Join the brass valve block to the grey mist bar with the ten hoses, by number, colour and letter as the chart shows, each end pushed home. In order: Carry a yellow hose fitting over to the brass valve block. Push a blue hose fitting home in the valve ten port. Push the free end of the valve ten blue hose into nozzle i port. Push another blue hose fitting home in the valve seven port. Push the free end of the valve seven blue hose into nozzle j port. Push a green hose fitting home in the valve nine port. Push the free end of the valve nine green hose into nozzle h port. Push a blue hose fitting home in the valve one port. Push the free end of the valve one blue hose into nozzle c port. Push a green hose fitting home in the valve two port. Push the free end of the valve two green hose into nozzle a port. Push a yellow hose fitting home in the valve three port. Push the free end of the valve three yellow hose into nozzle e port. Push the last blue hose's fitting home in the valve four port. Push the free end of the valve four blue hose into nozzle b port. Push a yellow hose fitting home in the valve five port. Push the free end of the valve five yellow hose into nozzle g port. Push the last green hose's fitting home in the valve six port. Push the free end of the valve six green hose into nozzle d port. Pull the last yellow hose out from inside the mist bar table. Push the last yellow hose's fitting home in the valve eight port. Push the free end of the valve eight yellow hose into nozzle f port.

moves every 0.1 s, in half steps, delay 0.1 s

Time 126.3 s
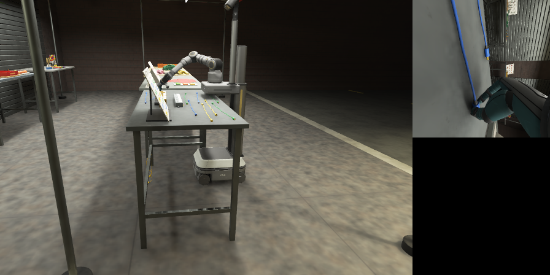C518 R383597891494579562400499491002t513528604i513549606m506537557e468516902

R502492500m500500498
R502480500
R500466500t502514495i503484494m500500498
R500458500t501509497i502489496m500500498
R500462500t501508498i501491497m500501498
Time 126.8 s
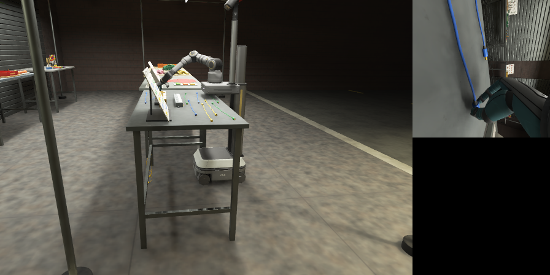C518 R383595891494579561400500491002t513528605i514549606m506537555e469515902

R500474500
hold
Rt501510497
hold
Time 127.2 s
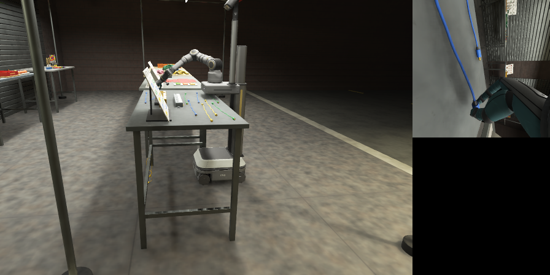C518 R383591891494579561400500491004t513527605i513549606m506538553e470512902

hold
hold
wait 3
Rt502511496i502489496
Rt502512496
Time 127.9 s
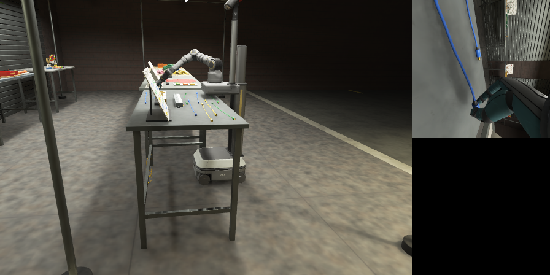C518 R383590891494579561400500491003t513527605i513549606m506538553e470512902

hold
hold
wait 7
Rt501509498i501490497
Ri501491497
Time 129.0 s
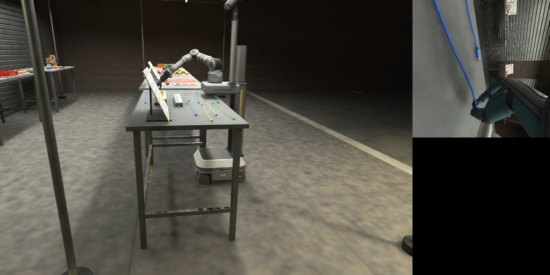C518 R383590891494579561400500491003t513528604i513549606m506538553e470512902

Ri501492498
Rt501508498m500500501
Ri501492498
Rt501507498
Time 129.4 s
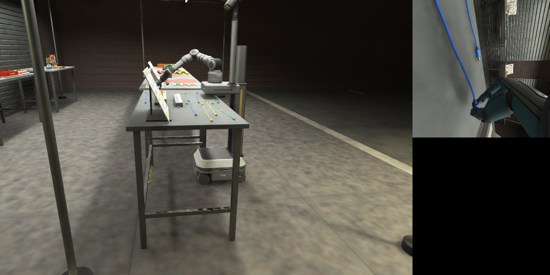C518 R383590891494579561400500491003t513528605i513550606m506538553e470512902

Rm500499501
Ri501492497
Rm500500501
Rt501507498i501493498m500500501
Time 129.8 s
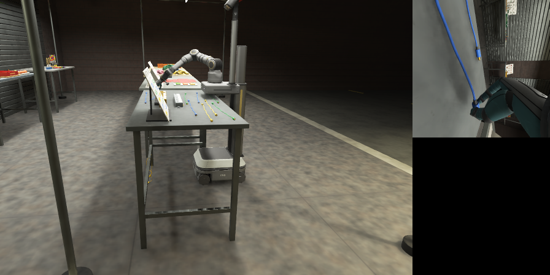C518 R383590891494579561400500491003t513528605i513550607m506537554e470512902

hold
Rm500500501
Rt501506498
hold
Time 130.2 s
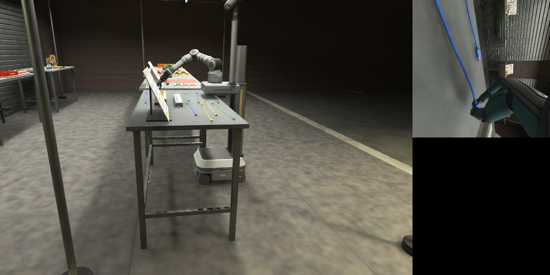C518 R383590891494579561400500491003t513528605i513550606m506537555e470512902

hold
hold
hold
R500486500t500508498i501492497
R500468500500500502500
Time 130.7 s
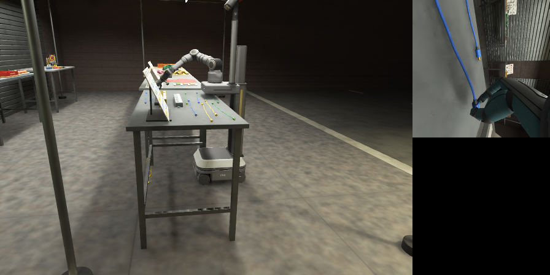C518 R383590891494579561400500491003t513527604i513549606m506537556e470512902

R498426500495508509500m500500499
R498390498489516519500t501508498
R496376497481526532500
R498384498475534543500
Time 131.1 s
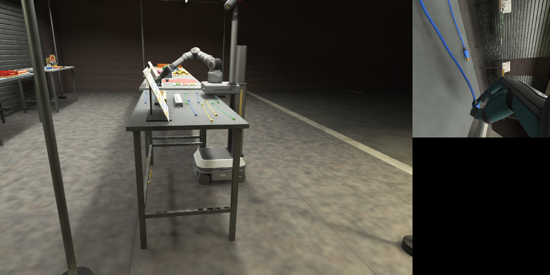C518 R383580891493580559400494495003t513527604i513549606m506537555e472508903

R498400498472538548500t501509498i501491498
R499410496470540552500t501510497i502490497m500500499
R497416495470542552500t501511496i502488496m500500498
R497420495470542552500t501510497i502490496
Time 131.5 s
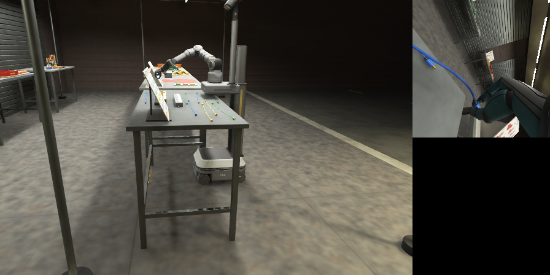C518 R382564890483585549406471517003t513528605i513549606m506537555e477502904

R497422495470542552500t501508497i501492497
R497422493470542552500t501508498i501493498m500500501
R497422493472542554500
R497422493470542554500i501492498
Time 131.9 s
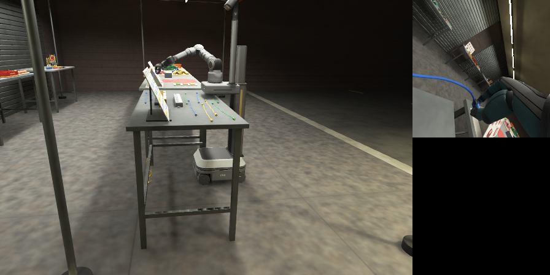C518 R382552889469586540423452543003t513528604i513549606m506537554e479501905

R497424493472542554500i501491497
R497424493470542552500
R497426493470542552500t501509497i502490497
R497426491470542552500t501508498i501492498m500500499
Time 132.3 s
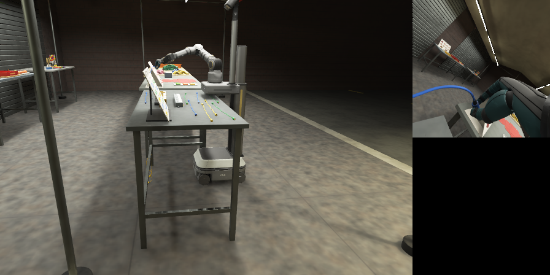C518 R381542888455582535447444563003t513527605i513549606m506537554e478500904

R497426491470542552500t501510497i501491497
R497426491470542552500t501509497i501491497
R497426491470544552500t501508498i501492498e475488462
R497426491470544552500t501509497i501491497e476484458
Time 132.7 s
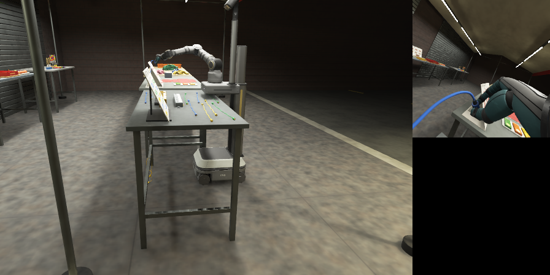C518 R380529887440573534482447583003t513527604i513549606m506537554e475500901

R497424491472544552500t502511497i502489496
R497424491472542554500t501512497i502488496
R495426491472542552500t502514496i502487496
R496426489470542554500t502515495i502486495
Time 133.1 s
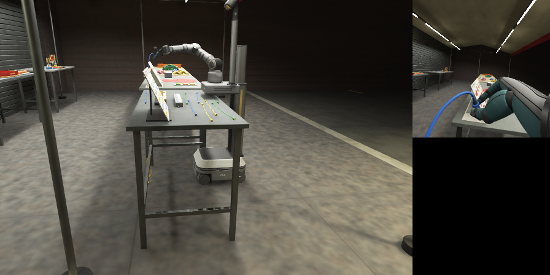C518 R379517885430560538516461591003t513528605i513549606m506537554e471498894

R494424489470542552500t502515495i503485494m500501499
R494420489470542552500
R494408489472538548500
R494400487477534543500
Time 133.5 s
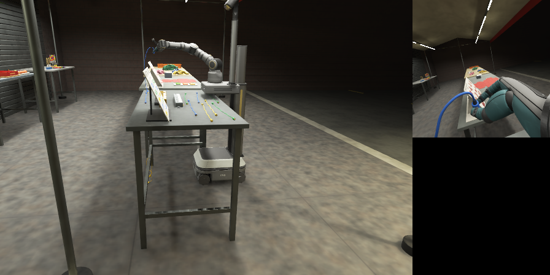C518 R378504884424547546544484589003t513528604i514549606m506538553e466499886

R501414492485522530500
R514440498
R549472507495496503500
R580496516497482493500t503512496i501487495e569458591
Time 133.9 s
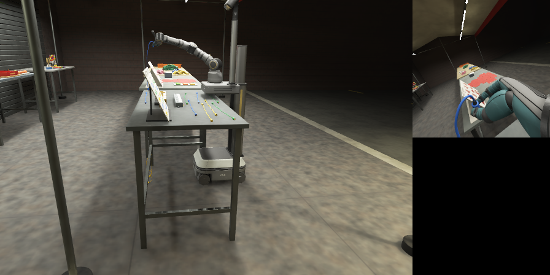C518 R378492883424539551555499583003t512528604i515549606m506538553e464497877

R598516523496464485500t503511496i500488496e605448621
R598532523495452479500t504513496i501487495e623456626
R590544520496442475500t504515495i502486495
R584550519494438473500
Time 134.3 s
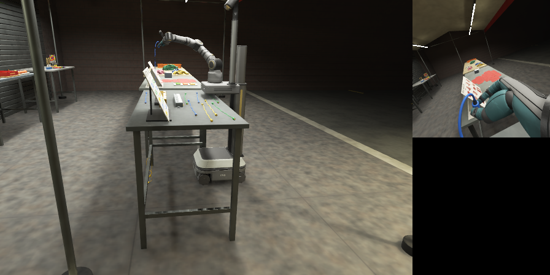C518 R391494886418545536540498592003t513528604i513549606m506538553e476490892

R580552518494436473500t502515495i502485495
R578552520494436473500e616550604
R578554518494438475500i502485494e611570596
R576556518495442477500e613570580
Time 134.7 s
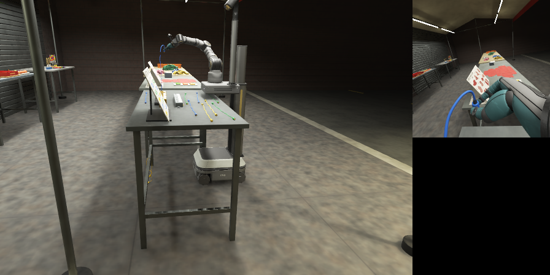C518 R403503888418557507507497600003t514528604i513549606m506538553e494492909

R569556514496456483500e605550554
R557554511498474490500e586532533
R540544506
R524534504
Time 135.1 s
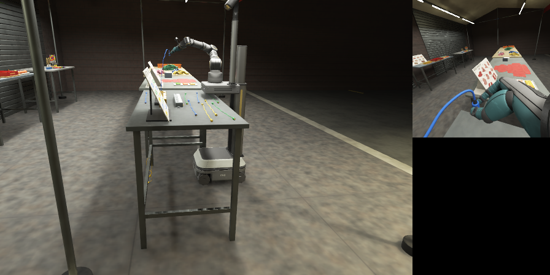C518 R414511889424564489485499599003t514528604i513549606m506538553e510501920

R510520501
Rt501513496i502487496
Rt500508498i501491498
Ri501493498m500499501
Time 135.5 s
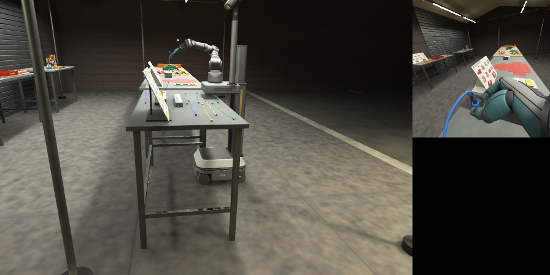C518 R416515890424564488484500599003t514528604i513549606m506538553e514502921

Ri501492497
Rt501508498
Rm500500501
hold
